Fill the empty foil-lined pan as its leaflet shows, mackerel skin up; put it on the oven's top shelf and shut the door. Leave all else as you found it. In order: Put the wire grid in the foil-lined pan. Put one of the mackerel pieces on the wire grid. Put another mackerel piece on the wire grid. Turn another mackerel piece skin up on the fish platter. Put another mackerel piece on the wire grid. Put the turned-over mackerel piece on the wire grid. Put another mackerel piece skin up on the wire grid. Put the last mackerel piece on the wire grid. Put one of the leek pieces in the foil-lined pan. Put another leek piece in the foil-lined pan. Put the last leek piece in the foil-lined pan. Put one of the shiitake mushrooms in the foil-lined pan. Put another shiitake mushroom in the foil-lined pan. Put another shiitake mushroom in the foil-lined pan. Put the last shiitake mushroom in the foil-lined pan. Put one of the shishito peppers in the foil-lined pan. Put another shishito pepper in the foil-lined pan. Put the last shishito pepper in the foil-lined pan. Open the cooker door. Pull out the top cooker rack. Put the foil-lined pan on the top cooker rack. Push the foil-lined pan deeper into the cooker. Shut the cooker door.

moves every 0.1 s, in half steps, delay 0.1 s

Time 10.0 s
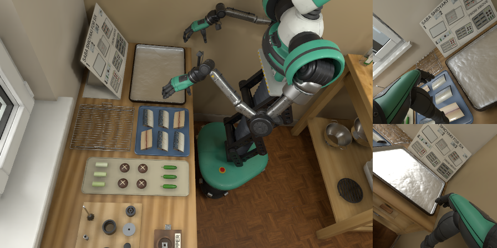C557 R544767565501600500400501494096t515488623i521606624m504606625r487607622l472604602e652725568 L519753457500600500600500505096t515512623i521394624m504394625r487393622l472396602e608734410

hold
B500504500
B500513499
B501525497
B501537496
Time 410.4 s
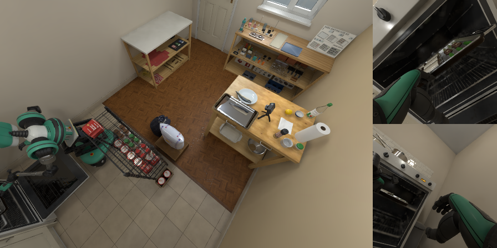C564 R038871340441544432463411475048t515516624i521578625m504578625r488579621l472580609e050828447 L036882235471588463555547570096t515512623i521398625m504393625r488394622l472396602e150857278

R546516531494492520500 L474502466494500506500
R546516531494492520500 L480502476496500506500m500501500e480484496
R544516531494492518500 L482502476496500504500m500502500
R536512524494492516500 L482502474496500504500
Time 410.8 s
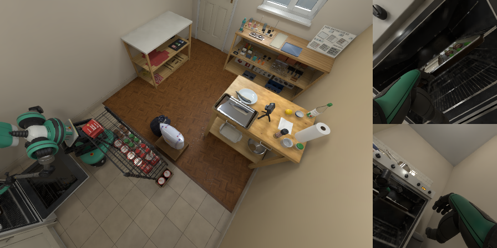C564 R047874346440532427477405478048t515516624i521578625m504578625r488579621l472580609e052830447 L030883228468586460553551568096t515512623i521398625m504393625r488394622l472396602e144854277

R526510516496494512500 L480504476496500502500
R514506508 L476502472496500502500
L474502468496500504500
L473500462
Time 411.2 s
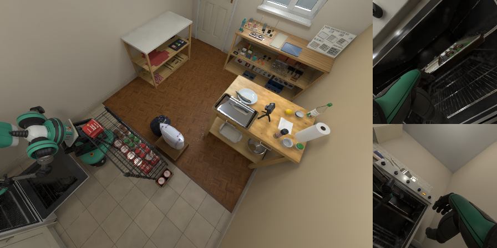C564 R052875349441526424484403479048t515516624i521578625m504578625r488579621l472580609e054832448 L026884223467584457552554566096t515512623i521397625m504395625r488394622l472396602e139851277

L471500460498500502500m501497500
L469502460496500502500i501496499
L471502460496500504500m501496499
L471502462496500504500m500496499
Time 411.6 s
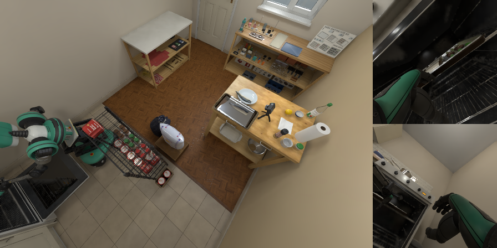C564 R052875349441526424484403479048t515516624i521578625m504578625r488579621l472580609e054832448 L019884214465582455551557565096t515512623i521397625m504395626r488394622l472396602e130845277

L474500466i500497498
L484498480i500496499
L496498494
L510498512m500497500
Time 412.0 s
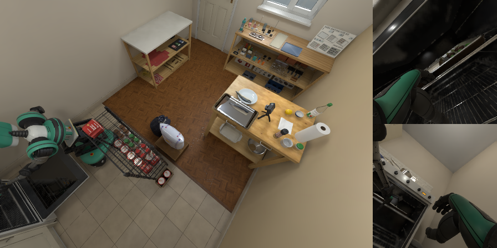C564 R052875349441526424484403479048t515516624i521578625m504578625r488579621l472580609e054832448 L015884208464581454550559564096t515512623i521395624m504394625r488394622l472396602e118833280

L522496524502500498500
L536494536504500496500i499500500m500501500
L547488553506500496500i500502500m500502500e584568487
L561488565508500494500i500502501m500502500e590564489
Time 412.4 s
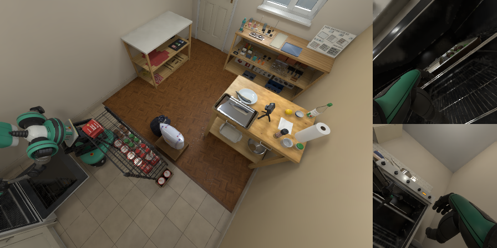C564 R052875349441526424484403479048t515516624i521578625m504578625r488579621l472580609e054832448 L020883214465582455551557565096t515512623i521393623m504392625r488394622l472396602e128843278

L575490565510498494500e590556493
L583490557510494494500e586546497
L589492545512490496500
L596494533514488496500
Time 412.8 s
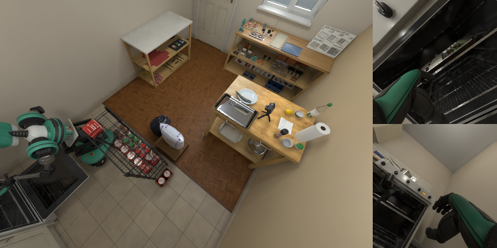C564 R052875349441526424484403479048t515516624i521578625m504578625r488579621l472580609e054832448 L035881227469586460551551570096t515512623i521394624m504393625r488394622l472396602e146855276

L600494523514486496500
L602494519512486496500
L602494519512486496500e578510501
L600494517514486498500e578504501
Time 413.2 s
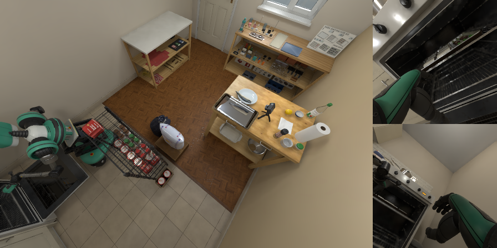C564 R052875349441526424484403479048t515516624i521578625m504578625r488579621l472580609e054832448 L053880231473590465545544577096t515512623i521394624m504393625r488394622l472396602e162860277

L600494517514486498500e578502503
L596496517514486496500e572500507
L580496515510490496500e560498505
L556496509508492498500
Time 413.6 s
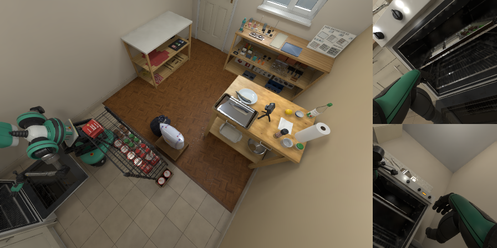C564 R052875349441526424484403479048t515516624i521578625m504578625r488579621l472580609e054832448 L075878236477593471538535586096t515512623i521394624m504393625r488394622l472396602e178861278

L530500504
hold
hold
hold
hold
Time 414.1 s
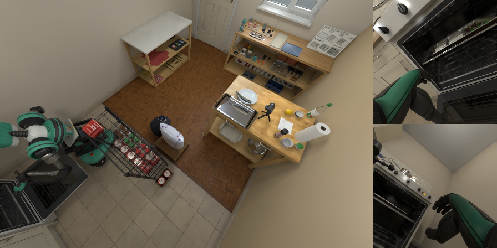C564 R052875349441526424484403479048t515516624i521578625m504578625r488579621l472580609e054832448 L081878236479594473536533587096t515512623i521394624m504393625r488394622l472396602e184860279

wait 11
L500502500
L506512498506498498500
L518536494516494498500
L536566490530488498500e516510524
L558598489544484497500e523516538
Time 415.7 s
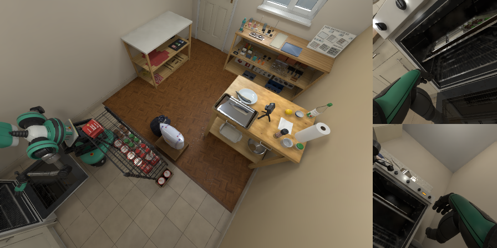C564 R052875349441526424484403479048t515516624i521578625m504578625r488579621l472580609e054832448 L082881236480595477534528589096t515512623i521394624m504393625r488394622l472396602e184861279

L578622493556478499500e529518548
L602638501566470501500e537516557
L622646514572462505500e543514565
L642644524576454511500e549510571
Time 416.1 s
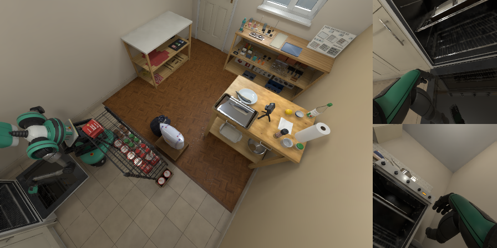C564 R052875349441526424484404479048t515516624i521578625m504578625r488579621l472580609e054832448 L097905236481598511520493598096t515512623i521394624m504393625r488394622l472396602e190864288

L660636534574446515500e553504577
L671618540568438517500e555496579
L677598544562434519500e553490577
L675578542552432519500e549484573
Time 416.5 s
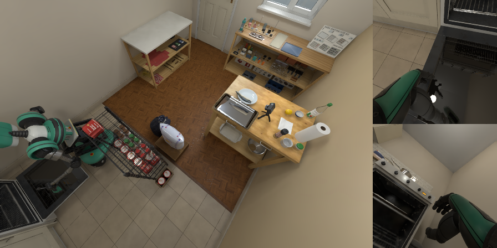C564 R052875349441526424484403479048t515516624i521578625m504578625r488579621l472580609e054832448 L127932244461578548490444582096t515512623i521394624m504393625r488394622l472396602e201865304

L670556538540434517500e545480567
L654536532530438514500e539478559
L636528532522448510500r498493498e533480546
L602520523514462508500m499497500
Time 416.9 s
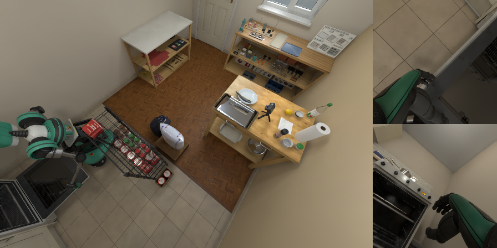C564 R052875349441526424484403479048t515516624i521578625m504578625r488579621l472580609e054832448 L160943251430557543468421551096t515512623i521394624m505397625r489398623l472396602e210861317

L562504511506476504500r500499500
L528500504
L506500500502498500500
hold
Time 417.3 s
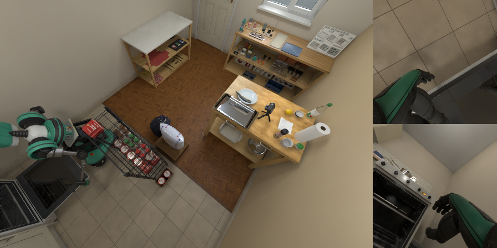C564 R052875349441526424484403479048t515516624i521578625m504578625r488579621l472580609e054832448 L175945254420551532462416539096t515512623i521394624m504394625r488393622l472396602e213859323

hold
hold
hold
L492528506
L484554514
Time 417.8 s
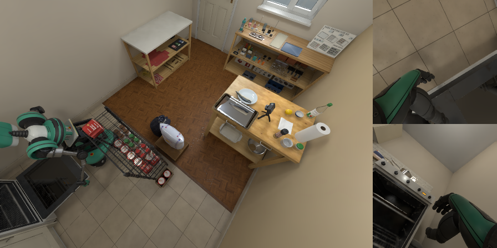C564 R052875349441526424484403479048t515516624i521578625m504578625r488579621l472580609e054832448 L175946254420551532462416538096t515512623i521394624m504394625r488393622l472396602e213859322

L474560524
L466544528
L458524533
L456508533e500498522
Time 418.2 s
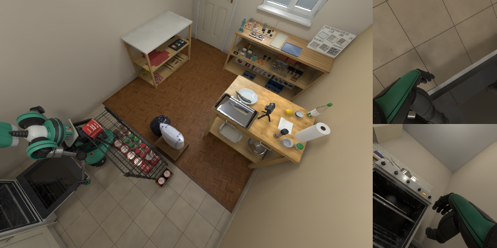C564 R052875349441526424484403479048t515516624i521578625m504578625r488579621l472580609e054832448 L170956258420550533462416538096t515512623i521394624m504394625r488393622l472396602e208862321

L456500535e514490518
L462498529e520488510
L474488520502498502500e524486500
L482476514506498504500i499507503e522486498
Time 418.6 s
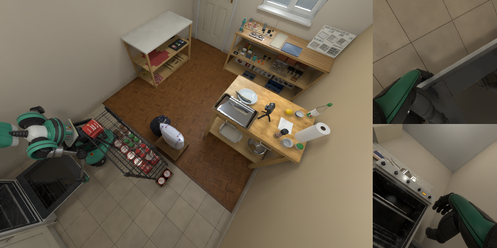C564 R052875349441526424484403479048t515516624i521578625m504578625r488579621l472580609e054832448 L162957263421552532461417539096t515512623i522389622m504394625r488393622l472395602e210861325

L484462508510498506500i498511504
L486448504512498506500i498515506l499505503
L486436500514496506500i498517507r500503501l498506504
L486426498514496506500i498519507r500504501l499508505
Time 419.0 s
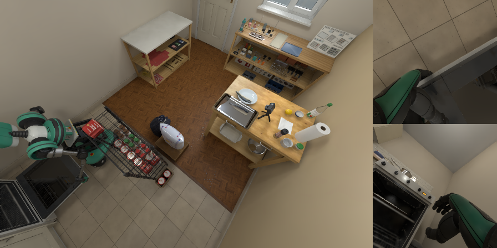C564 R052875348441526424484403479048t515516624i521578625m504578625r488579621l472580609e054832448 L161951264420549533462415536096t515512623i522384619m504394625r488390621l473390599e214858324

L482414494516494508500i498523508r500505501l499509506
L480404492518492508500i498525509l498509505
L476394488520492510500i498527509r500503500l498507504
L472390484522492512500i498528509l497507504
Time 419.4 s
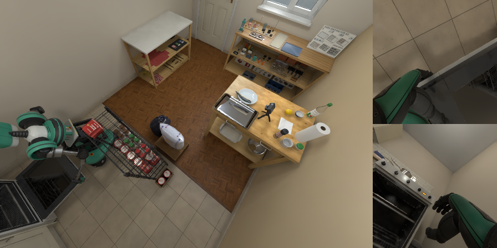C564 R052875348441526424484403479048t515516624i521578625m504578625r488579621l472580609e054832448 L161939261417545534463411528096t515512623i522384620m504394625r488394622l473393601e219854323

L470388480522492512500i498529508r499501500l497507504
L466386478520490512500i498531508r499500501
L462386475520490512500i498533509r500499500l497507504
L460388471520490514500r500498500l497507504
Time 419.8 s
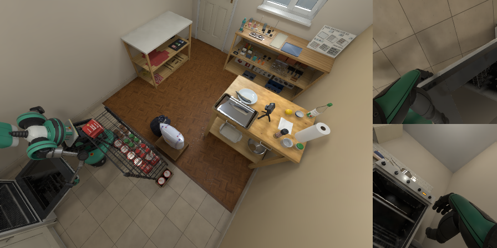C564 R052875348441526424484404479048t515516624i521578625m504578625r488579621l472580609e054832448 L160919256414537535466407514096t515512623i522386621m504394625r487396622l473396602e222851319

L456390469518490514500i497532508l497506503
L454390465518490514500l498505502
L452390463518490514500l498502501
L451392459516490516500l498500500
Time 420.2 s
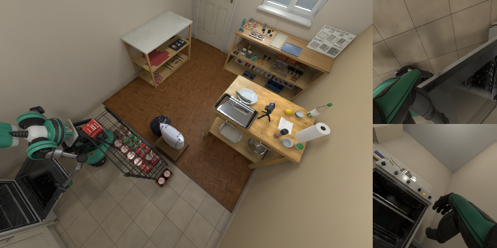C564 R052875348441526424484404479048t515516624i521578625m504578625r488579621l472580609e054832448 L156898247410529532469405499096t515512623i522389622m504394625r487393622l471401605e223851311

L451398459514490516500l498499499
R496502500 L451404459514490514500i498532507l501497498
R484508486 L451412461514490514500i498532507l502495498
R470514468 L451418461512490514500
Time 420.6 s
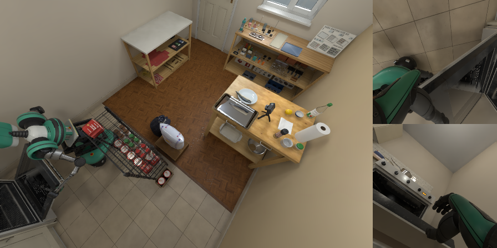C564 R052875348441526424484404479048t515516624i521578625m504578625r488579621l472580609e054832448 L150881238407522528473404488096t515512623i521388622m504394625r487393622l469400604e221850300

R459518453 L452426465510492514500i497534508l501498499
R455522445 L456434471508494514500
R453524443 L460446479506494512500i498533507
R453522443 L464454486504496512500
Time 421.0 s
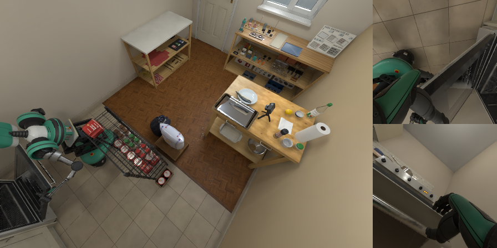C564 R046878341441526424484403479048t515516624i521578625m504578625r488579621l472580609e054838443 L145870230405518524477405480096t515512623i521392623m504394625r487393622l471396602e218849291

R457520449 L470466494
R463516457 L474474502
R472500470
R480480480
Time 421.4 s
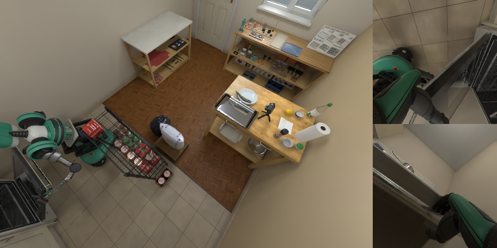C564 R037883329441526424484403479048t515516624i521578625m504578625r488579621l472580609e054844436 L143865226404517522478405478096t515512623i522396625m504394625r487393622l472395602e217848287

R482464480502500496500e482484498 Li497526504
R474454474504500496500 L482484506i496524504
R468444464506500496500m500505501 L506486486i499516502
R463436455506500494500m499508501 L534490468i500506500
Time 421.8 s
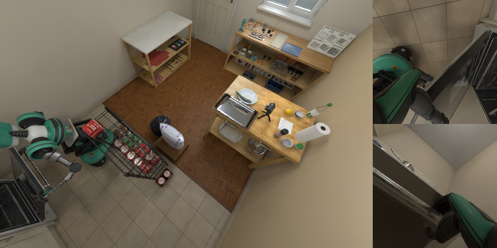C564 R032878324441528424482404478045t515516624i521578625m504572624r488579621l472580609e051842435 L141864227404515523480405477095t515512623i519412628m504394625r487393622l472395602e216848287

R455426445508500494500m499512502 L561494453i500496499e520464478
R449422439508500494500m499515502r500504501 L575492445i502480497e524456472
R449422437508500494500m499517503r500505501 L581474455i502477496e528450476
R449426435508500494500i500502501m499519503r500505501 L576450473i502478495e538442487
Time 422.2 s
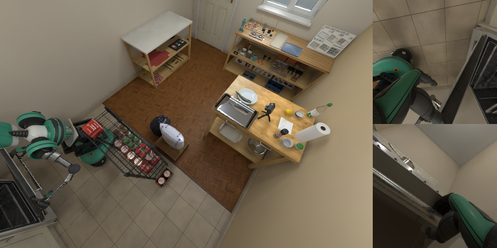C564 R025867314442535426478406473043t515515624i521577625m504569623r488576621l472580609e047839434 L151862219403513523482404477093t515513623i519416629m504394625r487393622l472395602e219843283

R449428435508498494500m499520503r500505500 L564426495e544440501
R447428435508498496500m499521502 L552416511e542442511
R447430433508500496500i500501500m500521501 L546410519e540444517
R445434431510500496500m500521501 L544412521e538442517
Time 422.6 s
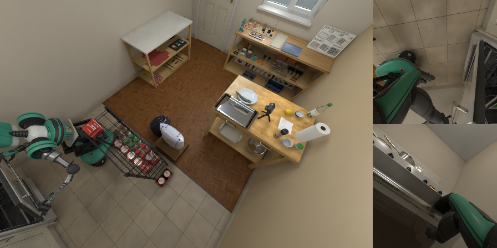C564 R015855302444542428474409468045t515515624i521578626m504573625r488580622l472580609e043838427 L165850217403513522482404477096t515512623i521398625m504394625r487393622l472395602e227831282

R445442429510500494500m500520501r500499500 L536426518e530452514
R443444429508500494500i500499500m500517501r500498500 L526442514e520464510
R443448427508500494500r500498500 L516468508e510480506
R443452427510500494500r500498500
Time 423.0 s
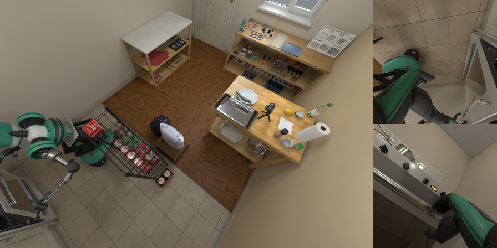C564 R004845288446548431470412463050t515515624i521579626m504581626r488581622l472580609e038837416 L172835220403513522482404477096t515512623i521397625m504394625r487393622l472395602e233821285

R445458429510500494500m500512500 L502498500
R447464433508500494500m500509500e477470432
R451470439508498494500m500507500
R455474443508498496500m500505500
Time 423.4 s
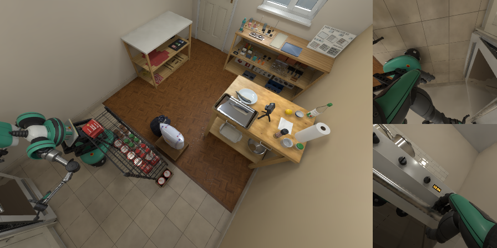C564 R000838274448554434466416458051t515515624i521578626m504585626r488579622l472580609e034833402 L173833221403513522482404477096t515512623i521397625m504394625r487393622l472395602e234820285

R459478447506500496500m500504500
R463482451506500496500m500503501
R467486460506500496500m500502501
R472490466504500496500m500500501
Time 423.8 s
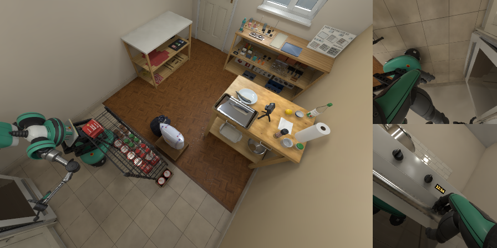C564 R000833263450559436464419454051t515515624i521578626m504585626r488579622l472580609e032828389 L173833221403513522482404477096t515512623i521397625m504394625r487393622l472395602e234821285

R476492470m500494499
R478492470504500498500m500493499
R478498472i500495499m500494499
R476496472504500498500e503474462
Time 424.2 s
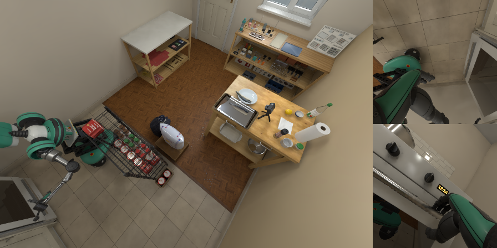C564 R000832256452562438462421451051t515515624i521580626m504581626r488580622l472580609e032824381 L173833221403513522482404477096t515512623i521397625m504394625r487393622l472395602e234821285

R478494472502500496500
R480490476502502498500
R490496486
R498494498
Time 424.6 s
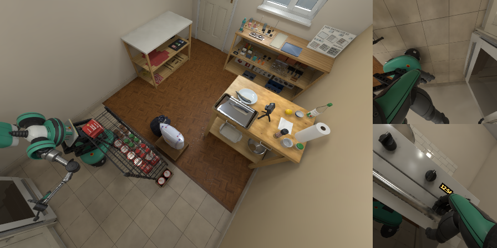C564 R000831251453564439461423450048t515515624i521578625m504579625r488579622l472580609e033819373 L173833221403513522482404477096t515512623i521397625m504394625r487393622l472395602e234821285

R512482516
R528462536m500502500
R545444559m500501500
R555438571e471474588
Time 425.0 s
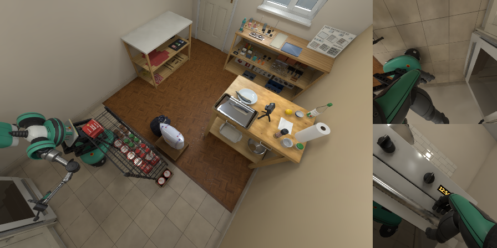C564 R000829252452564440460423450048t515515624i521578625m504578625r488579622l472580609e032818377 L173833221403513522482404477096t515512623i521397625m504394625r487393622l472395602e234821285

R563446581e477474594
R567458585e485480594
R569468589e493486594
R571478591e499488592
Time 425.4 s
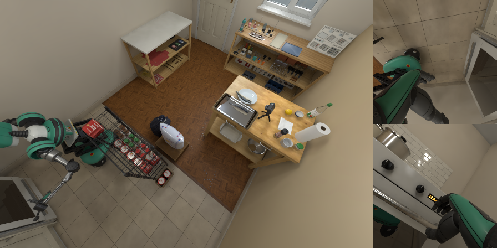C564 R000817269452564440461423450048t515515624i521578625m504579625r488579622l472580609e027814395 L173833221403513522482404477096t515512623i521397625m504394625r487393622l472395602e234821285

R571484591e505488590
R567486585e509488582
R545490555
R520496522
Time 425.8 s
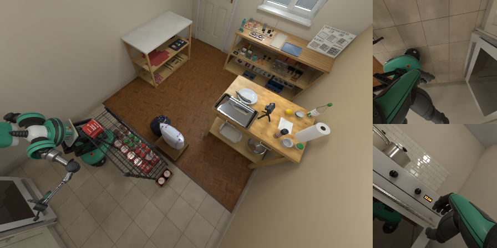C564 R001813285452564440461423450048t515515624i521578625m504579625r488579622l472580609e028812413 L173833221403513522482404477096t515512623i521397625m504394625r487393622l472395602e234821285

hold
hold
hold
hold
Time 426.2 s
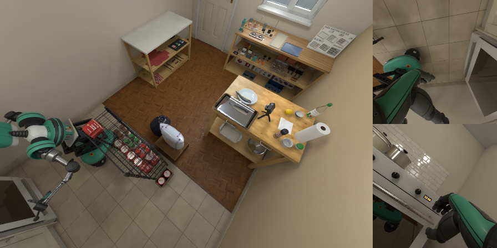C564 R005812289452564440460423450048t515515624i521578625m504579625r488579622l472580609e028811416 L173833221403513522482404477096t515512623i521396625m504394625r487393622l472395602e234821285

hold
R500498502
hold
R500498502
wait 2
R516496522
R531492540
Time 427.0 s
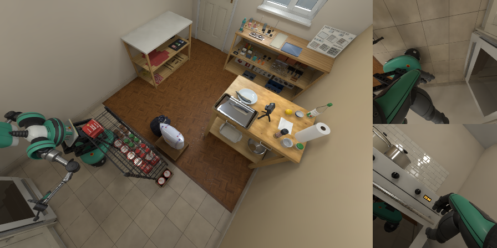C564 R005812290452564440460423450048t515515624i521578625m504579625r488579622l472580609e028811416 L173833221403513522482404477096t515512623i521396625m504394625r487393622l472395602e234821285

R528492534
hold
hold
hold
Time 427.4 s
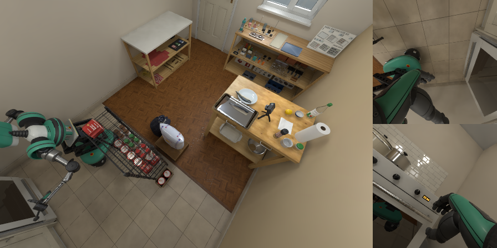C564 R010811295452564440460423450048t515515624i521578625m504579625r488579622l472580609e029810421 L173833221403513522482404477096t515512623i521396625m504394625r487393622l472395602e234821285

hold
hold
hold
hold
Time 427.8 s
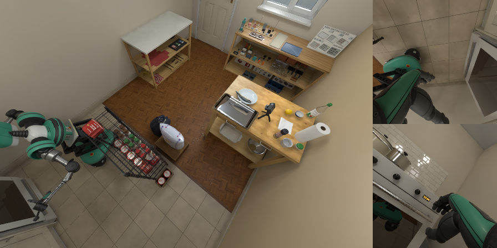C564 R009811295452564440460423450048t515515624i521578625m504579625r488579622l472580609e029810421 L173833221403513522482404477096t515512623i521396625m504394625r487393622l472395602e234821285

hold
hold
hold
hold
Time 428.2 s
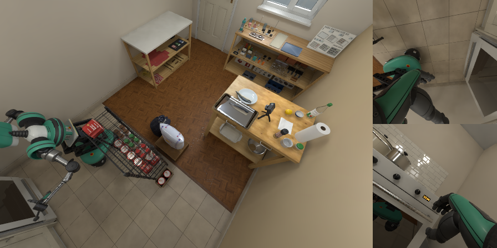C564 R009811295452564440460423450048t515515624i521578625m504579625r488579622l472580609e029810421 L173833221403513522482404477096t515512623i521396625m504394625r487393622l472395602e234821285

done
